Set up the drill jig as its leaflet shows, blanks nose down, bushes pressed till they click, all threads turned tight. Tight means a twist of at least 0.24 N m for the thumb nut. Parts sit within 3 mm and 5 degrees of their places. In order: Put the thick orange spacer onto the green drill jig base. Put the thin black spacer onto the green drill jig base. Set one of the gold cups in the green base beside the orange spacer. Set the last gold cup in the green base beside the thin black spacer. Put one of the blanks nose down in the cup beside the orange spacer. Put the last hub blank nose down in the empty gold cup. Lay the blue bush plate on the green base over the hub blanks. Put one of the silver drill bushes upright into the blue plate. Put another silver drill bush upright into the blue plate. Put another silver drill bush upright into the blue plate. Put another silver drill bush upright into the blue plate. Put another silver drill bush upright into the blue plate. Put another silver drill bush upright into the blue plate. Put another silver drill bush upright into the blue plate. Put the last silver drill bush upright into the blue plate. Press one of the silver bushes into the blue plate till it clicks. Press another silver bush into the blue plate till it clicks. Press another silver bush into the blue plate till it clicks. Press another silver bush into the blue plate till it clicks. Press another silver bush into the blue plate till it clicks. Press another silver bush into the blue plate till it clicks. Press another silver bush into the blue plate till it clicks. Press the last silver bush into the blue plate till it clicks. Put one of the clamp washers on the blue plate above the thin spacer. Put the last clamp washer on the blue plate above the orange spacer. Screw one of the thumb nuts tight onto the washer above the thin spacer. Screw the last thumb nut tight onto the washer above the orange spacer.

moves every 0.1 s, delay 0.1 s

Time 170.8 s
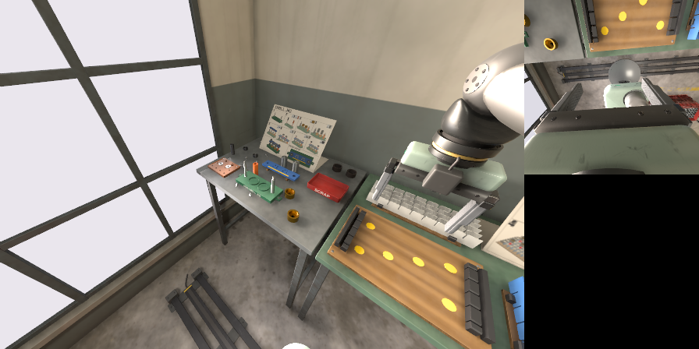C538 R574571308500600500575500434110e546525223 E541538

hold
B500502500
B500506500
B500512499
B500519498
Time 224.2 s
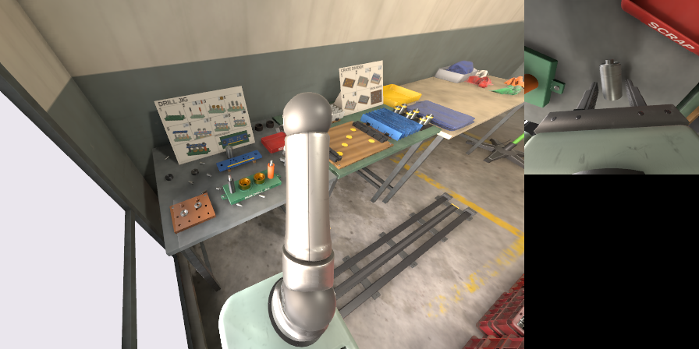C546 R534650414480597512553500585050e532545331 E478546

R499500502515500523500
R498501501510500516500
R499501501505500509500
hold
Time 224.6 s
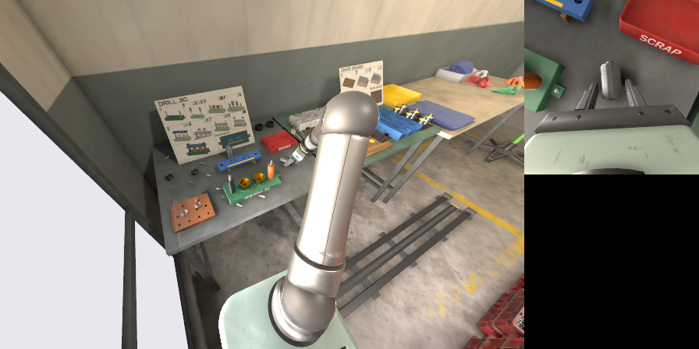C546 R533650415452583530553500585050e545545328 E478546

hold
hold
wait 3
R498501501
R497502502
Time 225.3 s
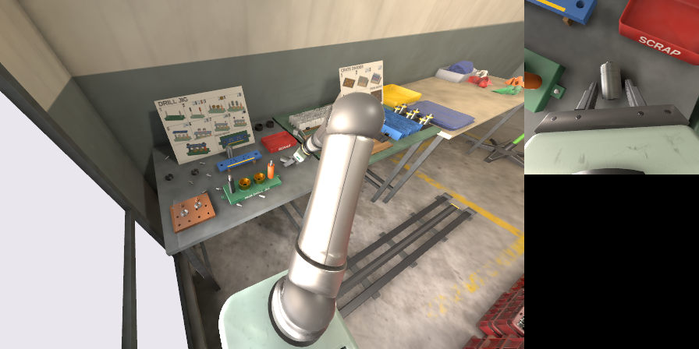C546 R533650415451582530553500585050e545545329 E478546

R498503502
R499503500
hold
hold
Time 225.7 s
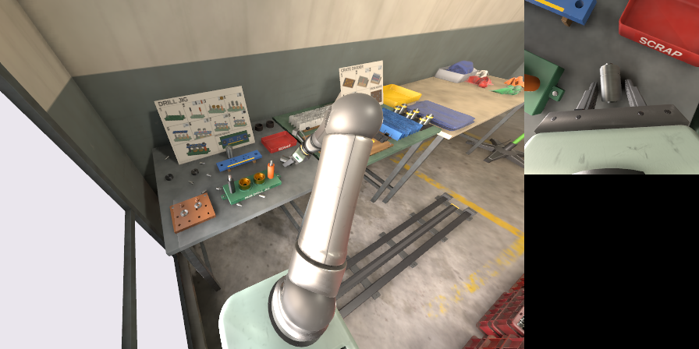C546 R532651416451582530553500585050e545546329 E478546

R500500500500500500472
hold
hold
hold
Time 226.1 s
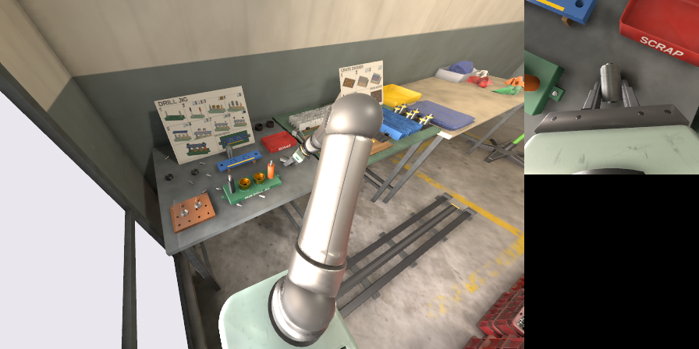C546 R532651416451582530553500585035e545546329 E478546

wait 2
R500487500500500499500
R498473498499500498500
R493462493496500493500
R489459487492500487500
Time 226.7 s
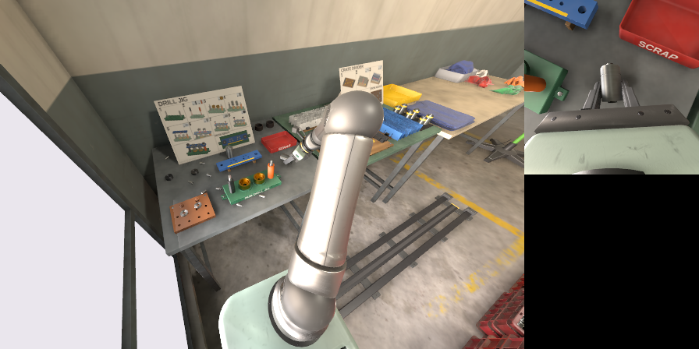C546 R531644415454584529553500585035e540541324 E478546

R482461481487499480500
R480465477484499475500
R477468475482500472500
R477470473482501471500
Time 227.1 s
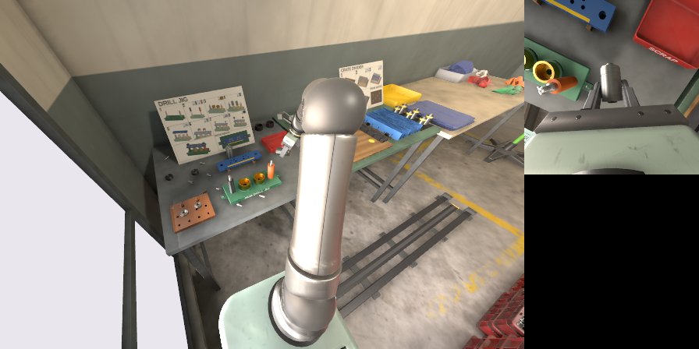C546 R524628406483598510552501585035e523535317 E478546

R476472473482500471500
R476472472482500470500
R474475471482500470500
R473481470482500470500
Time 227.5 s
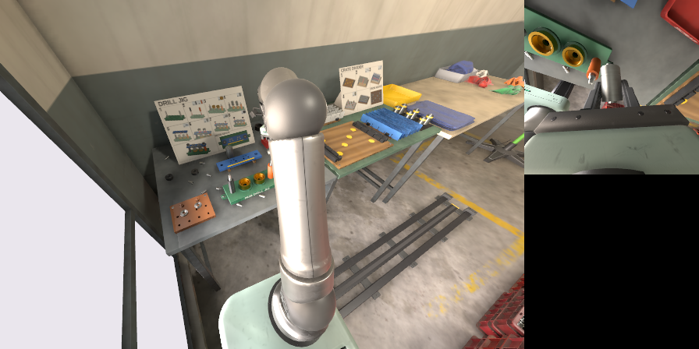C546 R513616394527595483553500585035e508538317 E478546

R473495470482501471500
R474510472482501473500
R482525480485500478500
R490535488489500484500
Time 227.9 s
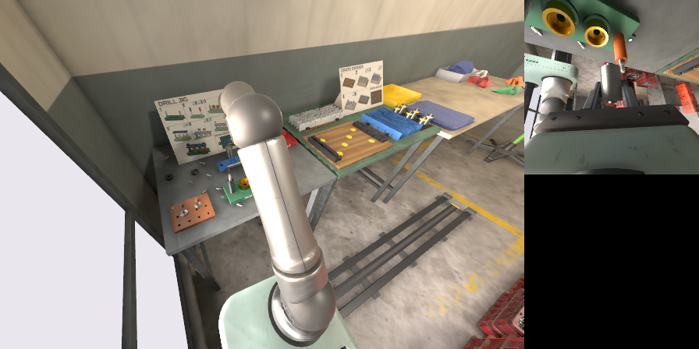C546 R502616381562569461553500585035e492548324 E478546

R496532494494500491500
R498523498498500496500
R499512499
hold
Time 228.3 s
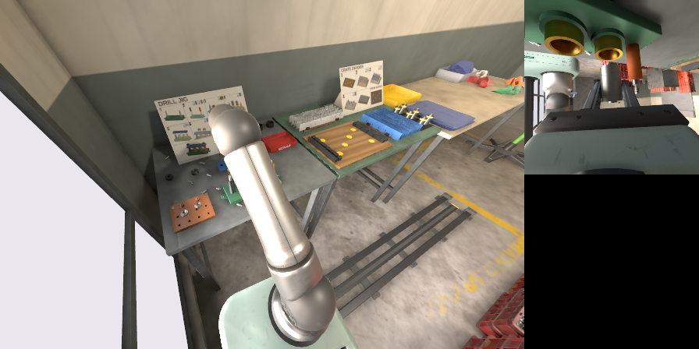C546 R500629379569558457553500585035e487554329 E478546

hold
hold
hold
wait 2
R500504500
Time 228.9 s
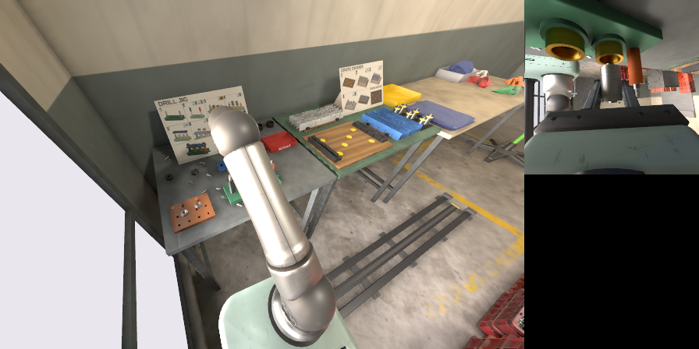C546 R500629379569558457553500585035e487554329 E478546

R500510499
R500512500
R500510500
R500510500
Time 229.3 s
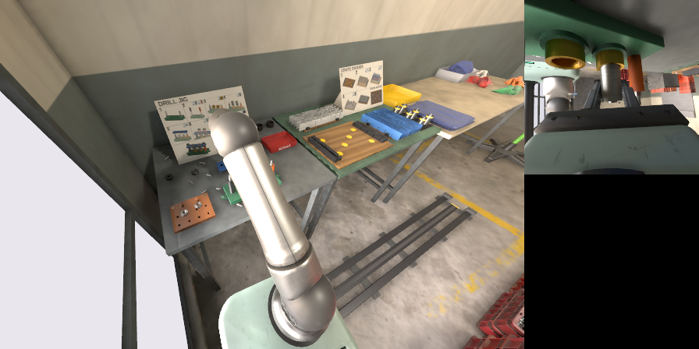C546 R500634379569558457553500585035e487556330 E478546

R500510500
R500506500
hold
hold
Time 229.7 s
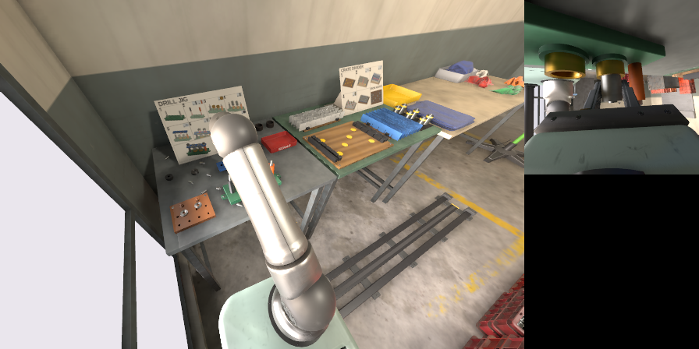C546 R500637379569558457553500585035e486557331 E478546

R500500500499500500513
hold
R500500500500500500500
hold
hold
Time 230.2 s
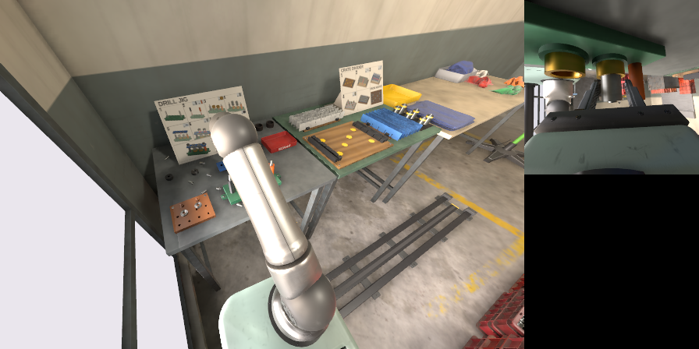C546 R500637379569558456553500585048e486557331 E478546

hold
R500485500
R499470501
R493465508502500503500
R485470518504500507500
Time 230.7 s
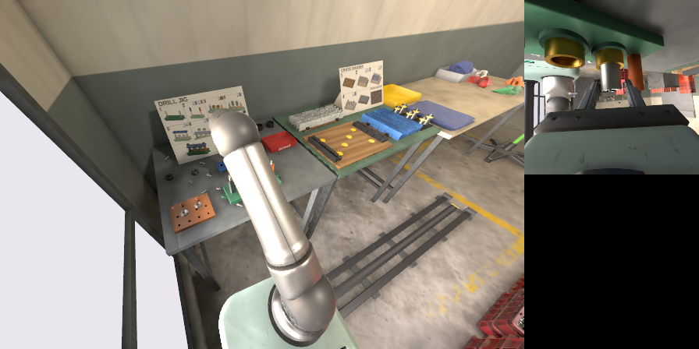C546 R500629380569558457553500585048e488554329 E478546

R477485528510500516500
R472500534516500525512
R471506535519500530500
R471507534520500532500
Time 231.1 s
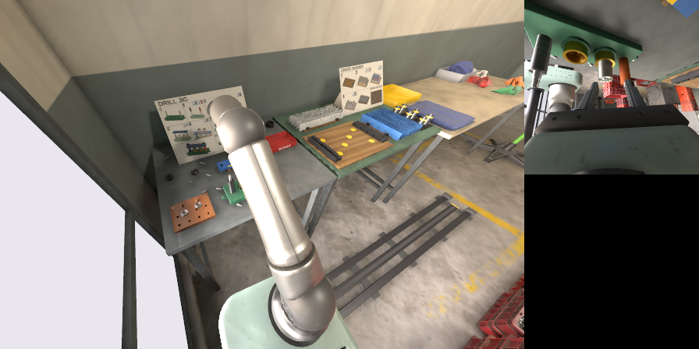C546 R489624392549582469553500585060e493551329 E478546

R472507533521500533500
R472507533521500533500
R472506534521500533500
R471506534521500534500
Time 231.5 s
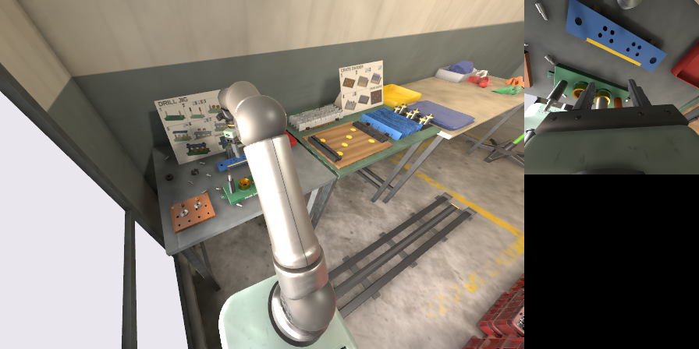C546 R477627407503600498553500585060e504544325 E478546

R471506533521500534500
R472506533521500533500
R472508534519500529500e529507515
R474511533516501525500e528516524
